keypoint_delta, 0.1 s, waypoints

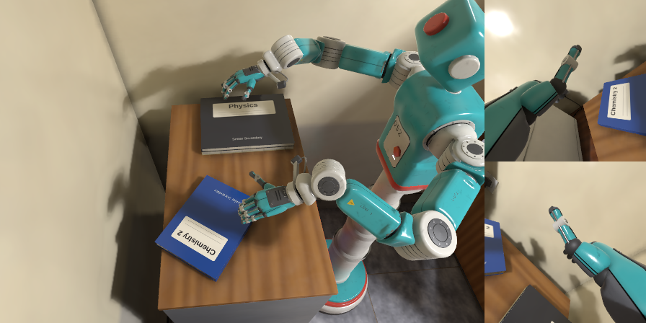R -12 566 616, -32 92 -22, -93 -36 -13, 13, tips 70 41 41, 14 64 82, 3 65 83, -8 65 80, -20 72 66. L 26 580 308, -36 93 6, 91 33 25, 11, tips 70 -41 41, 14 -62 82, 3 -62 83, -8 -62 80, -20 -72 66. Camera 824, 0 81 59, 100 0 0

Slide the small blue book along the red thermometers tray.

R482511482486494487480485486t499500500i500501500m500500500r500500500l500500500 L484505475483495502478487497t501500500m500500500r500500500l500500500
